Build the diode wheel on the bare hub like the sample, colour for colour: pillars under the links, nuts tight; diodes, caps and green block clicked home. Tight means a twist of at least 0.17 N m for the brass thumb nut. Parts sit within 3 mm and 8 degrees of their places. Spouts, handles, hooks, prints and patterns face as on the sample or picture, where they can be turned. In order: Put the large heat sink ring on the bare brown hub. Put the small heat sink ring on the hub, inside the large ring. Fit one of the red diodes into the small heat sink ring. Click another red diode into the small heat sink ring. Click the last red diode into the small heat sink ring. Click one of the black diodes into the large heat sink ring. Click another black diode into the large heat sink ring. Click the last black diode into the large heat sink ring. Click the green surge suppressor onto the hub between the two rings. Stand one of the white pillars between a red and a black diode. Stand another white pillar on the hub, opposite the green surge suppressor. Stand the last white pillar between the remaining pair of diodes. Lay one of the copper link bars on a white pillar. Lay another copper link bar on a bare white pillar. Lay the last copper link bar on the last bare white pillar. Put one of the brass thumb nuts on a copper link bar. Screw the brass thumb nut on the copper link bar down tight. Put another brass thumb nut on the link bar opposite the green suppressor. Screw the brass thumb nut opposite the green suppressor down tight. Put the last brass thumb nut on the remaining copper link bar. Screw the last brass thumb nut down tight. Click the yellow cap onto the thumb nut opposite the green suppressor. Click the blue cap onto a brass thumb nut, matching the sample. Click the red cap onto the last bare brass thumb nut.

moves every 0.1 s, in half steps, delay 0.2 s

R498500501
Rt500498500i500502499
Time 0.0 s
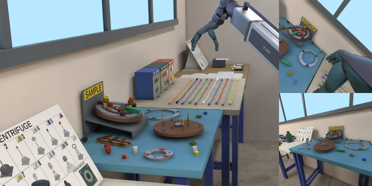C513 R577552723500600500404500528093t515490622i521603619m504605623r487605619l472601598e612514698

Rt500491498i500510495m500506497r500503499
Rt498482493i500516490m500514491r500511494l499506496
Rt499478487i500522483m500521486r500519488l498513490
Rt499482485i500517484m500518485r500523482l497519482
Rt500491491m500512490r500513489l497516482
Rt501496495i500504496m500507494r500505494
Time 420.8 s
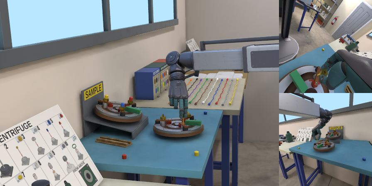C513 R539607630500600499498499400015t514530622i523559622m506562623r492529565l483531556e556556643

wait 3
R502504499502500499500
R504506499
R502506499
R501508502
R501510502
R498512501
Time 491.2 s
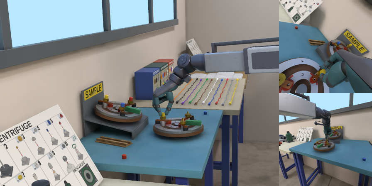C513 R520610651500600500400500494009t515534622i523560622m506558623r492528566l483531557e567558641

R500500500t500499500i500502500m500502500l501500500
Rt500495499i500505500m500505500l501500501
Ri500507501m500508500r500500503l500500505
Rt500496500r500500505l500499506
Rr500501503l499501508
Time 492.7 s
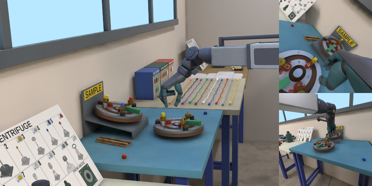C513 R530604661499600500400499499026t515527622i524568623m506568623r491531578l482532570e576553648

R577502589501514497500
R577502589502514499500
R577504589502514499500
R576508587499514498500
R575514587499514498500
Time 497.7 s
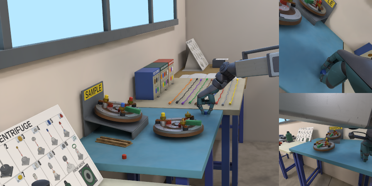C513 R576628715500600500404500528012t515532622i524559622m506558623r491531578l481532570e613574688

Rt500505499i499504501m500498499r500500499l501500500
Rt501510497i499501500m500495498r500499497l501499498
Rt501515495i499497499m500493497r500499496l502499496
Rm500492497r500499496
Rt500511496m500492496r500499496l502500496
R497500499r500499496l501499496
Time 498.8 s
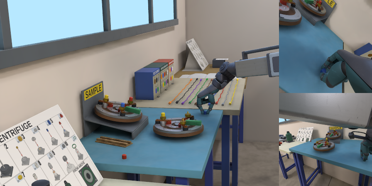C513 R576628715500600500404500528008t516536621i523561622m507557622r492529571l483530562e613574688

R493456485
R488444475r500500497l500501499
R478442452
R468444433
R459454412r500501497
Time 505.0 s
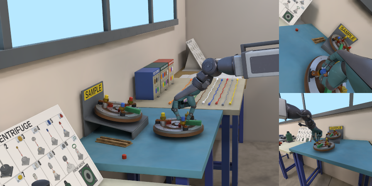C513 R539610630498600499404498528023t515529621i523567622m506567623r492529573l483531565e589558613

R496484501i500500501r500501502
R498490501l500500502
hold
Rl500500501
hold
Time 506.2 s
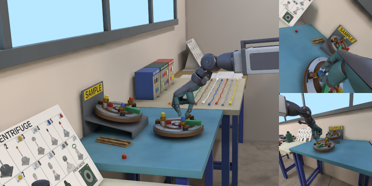C513 R539606630499600500404499528012t515534622i523560622m506562623r491531578l482532570e588554612

Rt500504500i500498500m500495500
Rt500504500i500502501m500495500
Rt500505500i500501500m500495500
Ri500497499
Ri500497499
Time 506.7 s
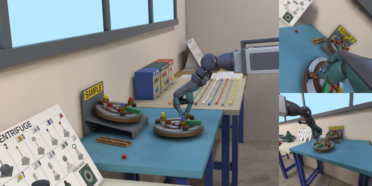C513 R539606630499600500404499528000t515540622i524558622m506554623r491531578l482532570e588554612

R499504503i500502501
R499508503
R498512501
R498514501i500498500
R498520501i500496499
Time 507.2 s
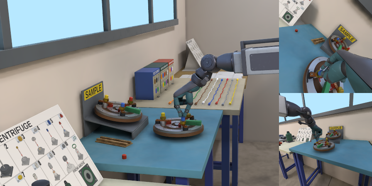C513 R539607630499600500404499528000t515543622i524558622m506553623r491531578l482532570e588555612

R498524501i500496499
R497524499t500501499i500496499
R497524499t500503499i500501500
Rt501508497i500499500m500498499r500500498l501500499
R497524499t501510497i499499500m500498499r500499496l501500497
Rr500499496l501499496
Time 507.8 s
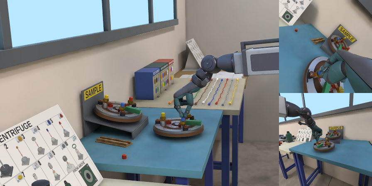C513 R539608631499600500404499529000t515541622i524554621m506551622r491531578l482532570e587556613

Rr500499496l501499496
R497518499t501507497i500501500m500499500l501500498
R497508499t500499499i501506502m500506501r500500501l500501502
R497502499t500489500i501512502m500513501r500501503l500500504
R497498499t500486500i501512502m500516501l500500504
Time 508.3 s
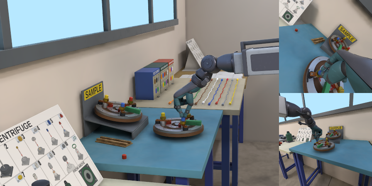C513 R539608630499600500404499528000t515542622i523553621m506552622r492530574l483531565e587556613

R500494500t500486501i500508501r500501502l500501502
R501496502t500493500l500501502
R499502503t500498500l500501502
R498506501
R498508501
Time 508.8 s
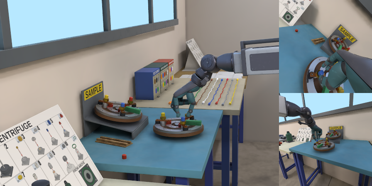C513 R539607630499600500404499528025t515527622i524567623m506568623r492531577l482532569e588555612

R498508501
R499510503
R498510501
R498510501
R500508500
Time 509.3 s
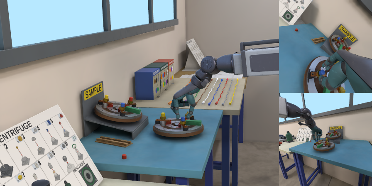C513 R539609630499600500404499528025t515527622i524567623m506568623r492532578l482532570e588557612

hold
hold
hold
Rt500504500i500492499m500497500
Rt500505500i500491498m500496500
Rt500505500i500493499m500496500
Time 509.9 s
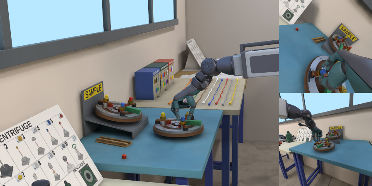C513 R539610630499600500404499528025t515527622i524567623m506568623r492532578l482532570e588558612

Rt500505500m500496500
Rt500504500i500504501m500496500
Rt500504500m500496500
Rt500499500m500496500
Ri500501500m500496500
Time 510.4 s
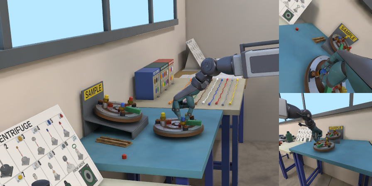C513 R539610630499600500404499528012t515534622i524562623m506561623r492532578l482532570e588558612

Rt500502500i500498500m501500500
Rt501507498i499496499m500498499r500499499l501500500
Rt501508497i499496499r500499496l501499497
Rt500507498l501499496
Ri500498500m500497498r500499496l501499496
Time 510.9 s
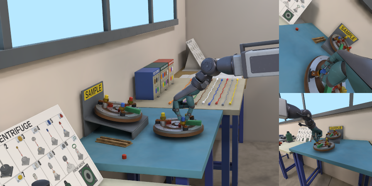C513 R539610630499600500404499528010t515535622i523561622m506559623r492531578l482532570e588558612

R497498503t501508498i500497500m500496498r500499496l501499496
R499496503t501509497i500496499m500495498r500499496l502500496
R498498501t501510496r500499496l501500496
Rt501512495i499496499r500499496l501500496
Rt501513495i499495499m500495498r500499496
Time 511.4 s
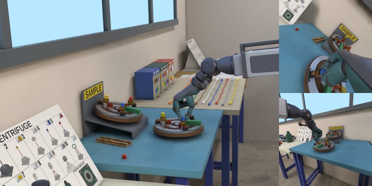C513 R539610630499600500404499528009t515535622i524560622m506558622r492530572l483531563e588558612

Rr500499496l500500497
Rt501513495r500499496
Rr500500496l500501498
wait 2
Rt500507498i500498500m500498499
Rt501500500i500501500m500499500r500500501l500499501
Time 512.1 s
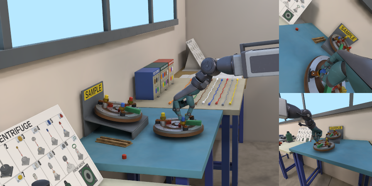C513 R539610630499600500404499528010t515534622i524560622m506558622r492529565l483531557e588558612

Rt500499500m500501500
hold
Rt500500499i500501500m500501499
Rt500499499i500502500m500502499
Rt500496499i500505500m500506500
Rt500494500i500506500m500507501r499501506l500501504
Rl500500505
Rt500498500l500501509
R498496501m500501500r500501503l500500506
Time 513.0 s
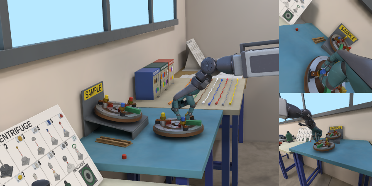C513 R539610630499600500404499528020t515530621i524565623m506565622r492529567l483530558e588557612

R498488501m500501500r500501503l500500505
R492482494r500501503l500500504
R478478484r500501503
R462478472r500501503l500501502
R447484458
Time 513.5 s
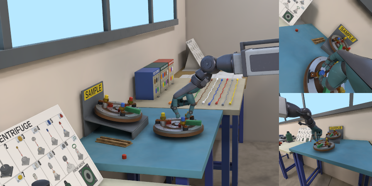C513 R539608630499600500404500528025t515528621i524567623m506567623r492530575l482530567e587556612

R429490443l500501501
R413494432l500501502
R404498424
R403502422
R403504422
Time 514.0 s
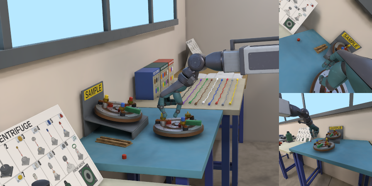C513 R522604616500600500404500529025t515528621i524567623m506568623r492531578l482532570e573552602

R403506422
R404514424
R406524423
R417532432
R435540448
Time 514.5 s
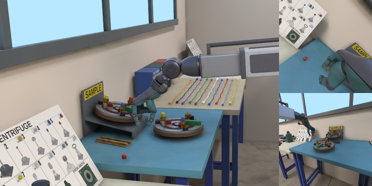C513 R496605594500600500404500529025t515528621i524567623m506568623r492532579l482532571e548554585

R458544467
R477544482498498501500
R489534493
R496526501500500500500
R499516503
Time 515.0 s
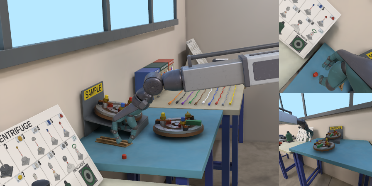C513 R481616581500600500404500528025t515528621i524567623m506568623r492532579l482532571e533563574

R501508502
R501504502
hold
hold
hold
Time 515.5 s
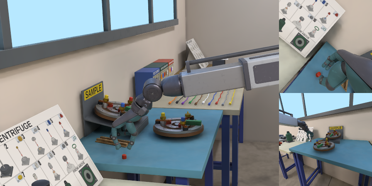C513 R480620581500600500404500528025t515528621i524567623m506568623r492532579l482532571e532567574

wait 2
R501508502
R501516502
R499524503
R499528503
R499524503
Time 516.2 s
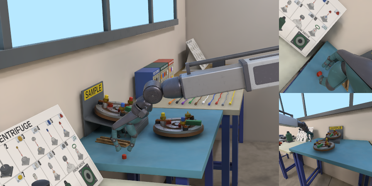C513 R480623581500600500404500528025t515528621i524567623m506568623r492532579l482532571e533568574

R501520502
R501514502
R501508502
hold
hold
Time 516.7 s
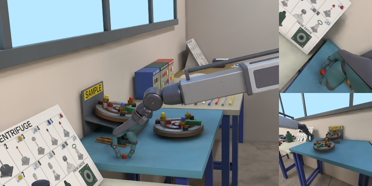C513 R480628581500600500404500528025t515528621i524567623m506568623r492532579l482532571e532573574

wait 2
Rm500498500
Rt500504500i500497500m500495500
hold
Ri500497500m500495500
Rt500503500i500497500m500495500
Rt500503501i500497500m500495500
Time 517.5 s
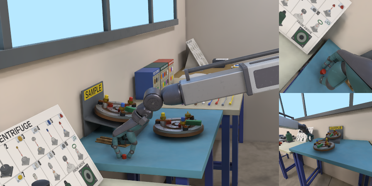C513 R480628581500600500404500528019t515530621i524565623m506564623r492532579l482532571e532574574

Rt500503501i500497500m500495500
Rt500504500i500496499m500495500
Rt500499499i500496499m500500499
Rm500501499
Rt500504499i500504501m500497499
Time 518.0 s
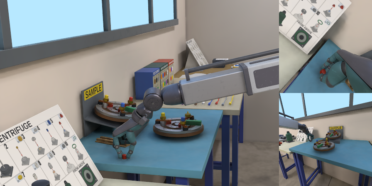C513 R480628581500600500404500528011t515533623i524560622m507558624r492532579l482532571e532574574

Rt501510498i499502501m500494499r500499497l501500499
Rt501510498i499500500r500499496l502499496
Rt500507498i500499500r500499496
Ri500498499m499494497r500499496l501499496
R499496503t499507498m499493497r500499496l501499496
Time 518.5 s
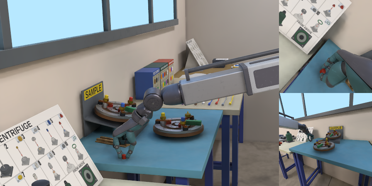C513 R480628581500600500404500528009t516535622i523562623m507557624r492531577l482532569e532574574

R499490503t499509497i499497499m499492496r500499496l501499496
R501478502m499493497r500499496l501500496
R503468503r500499496l501500497
R510456511r500499496l501500497
R518446522t499508497r500499496
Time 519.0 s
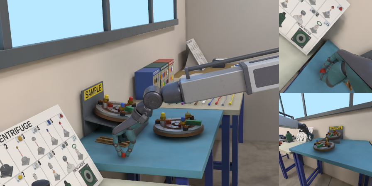C513 R480626581500600500404500528008t516535622i523561622m506556623r492529571l483530562e532572574

R533444538i500496499m500496498r500499496l500501498
R546446552
R560454569t498509497m500495498r500500497l500501499
R568464581t499510496i499495499m500494497
R574474585t499511496m500493497r500501498
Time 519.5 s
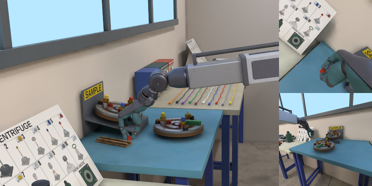C513 R487612589500600500404500528007t516536622i524562622m506555623r492528566l483531558e540560580

R576480587i499494499r499501498
R576486587
R576492587r500500498
R576496587
R576500587
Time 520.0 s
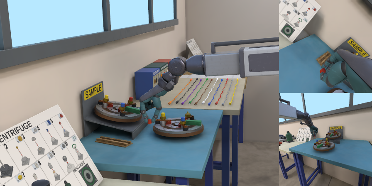C513 R505605609500600499404500528007t516536621i524561623m506555623r492529565l483531557e559554599

R577500589
R576500587
R576500587
R573502583
R564502574
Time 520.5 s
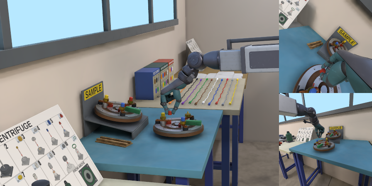C513 R529604635499600499404500528006t516536622i524561623m506555623r492529564l483531557e577553618

R551502561
R538506546
R527510531
R517510520
R508510512
